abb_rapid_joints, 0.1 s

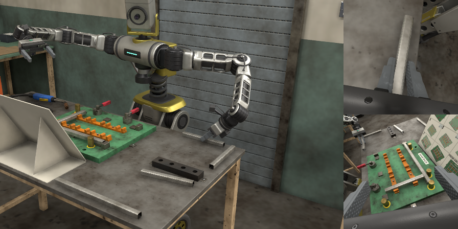R joints 101 73 -90 86 -25 82 -74, 437 -270 304, 2 91 -42, 100 -2 0, 110. L joints 92 132 -120 100 -54 84 -123, 99 455 20, 13 -70 -70, -98 -19 0, 20. Torso joints 364. Base. Camera 1321 1393 726, -68 -63 -36, -69 73 2
T_ROB_R: MoveAbsJ [101.3,73.4,-90.4,85.9,-24.9,82.2,-74.2], vmax, fine, tool0;
T_ROB_R: g_MoveTo 110.0;
T_ROB_L: MoveAbsJ [91.7,132.4,-119.5,99.9,-54.3,83.5,-122.6], vmax, fine, tool0;
T_ROB_L: g_MoveTo 19.6;
Set_torso [364.4];
Set_base [0.0,0.0,0.0];

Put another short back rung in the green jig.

T_ROB_R: MoveAbsJ [101.4,73.3,-90.3,85.8,-24.9,82.3,-74.1], vmax, fine, tool0;
T_ROB_L: MoveAbsJ [91.1,133.0,-117.7,100.9,-54.1,84.4,-121.6], vmax, fine, tool0;
T_ROB_L: g_MoveTo 0.0;
Set_torso [363.1];
Set_base [-0.1,0.0,0.0];
